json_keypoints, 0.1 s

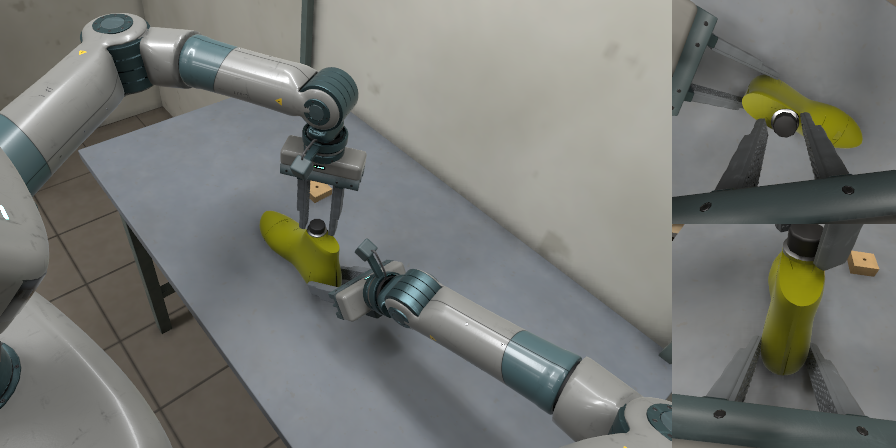R 561 32 28, 21 72 -66, 96 -28 0, 56. L 576 76 143, 0 0 -100, -38 92 0, 42. Base. Camera 66 -277 803, 58 36 -73, 60 -80 8
{"right": {"points": [535.2, -55.0, 107.3, 524.0, 42.2, 28.1, 597.1, 21.1, 28.3]}, "left": {"points": [576.0, 76.5, 263.3, 564.2, 105.2, 143.2, 588.1, 47.6, 143.3]}, "base": [0.0, 0.0, 0.000]}

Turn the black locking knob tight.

{"right": {"points": [534.9, -55.0, 107.5, 528.5, 40.9, 28.4, 592.0, 22.6, 28.6]}, "left": {"points": [575.3, 76.6, 263.3, 550.6, 95.6, 143.3, 600.0, 57.7, 143.3]}, "base": [0.0, -0.1, 0.000]}
